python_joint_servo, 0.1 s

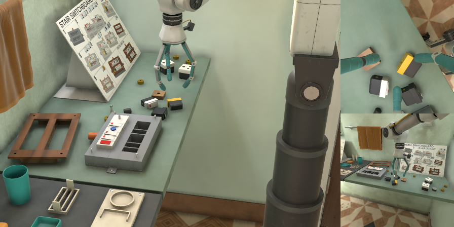R joints 47 74 -81 124 61 -71 -63, 395 -358 72, 0 0 -100, -46 89 0, 64, tips 0 -39 200, 33 19 199, -34 19 199. Torso joints 519. Base. Camera 88 1057 779, 19 -85 -49, -98 -21 -1
arm.servo_j([0.820, 1.291, -1.413, 2.164, 1.061, -1.234, -1.103])
arm.gripper.move(0.064)
arm.move_thumb(0.000, -0.039, 0.200)
arm.move_index(0.033, 0.019, 0.199)
arm.move_middle(-0.034, 0.019, 0.199)
torso.move(0.519)
base.move(0.000, 0.000, 0.000)

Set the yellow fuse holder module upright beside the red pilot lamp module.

arm.servo_j([0.796, 1.269, -1.426, 2.130, 1.032, -1.206, -1.101])
arm.move_thumb(0.000, -0.038, 0.200)
arm.move_middle(-0.033, 0.019, 0.199)
